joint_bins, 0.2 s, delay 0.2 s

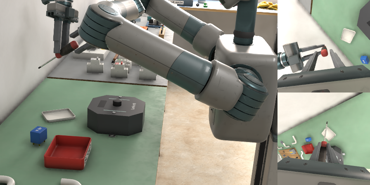R joints -64 146 78 72 -51 86 66, 690 -173 1086, -2 39 -92, -46 -82 -34, 27. L joints 113 4 -87 107 -122 87 -24, 625 -154 1124, 79 -21 -58, -40 54 -74, 54. Torso joints 588. Base. Camera 276 1380 1512, 7 -94 -34, -99 -9 5

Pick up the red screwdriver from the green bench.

128 128 128 128 128 128 128 1 127 128 127 126 127 127 127 108 128 128 128 128
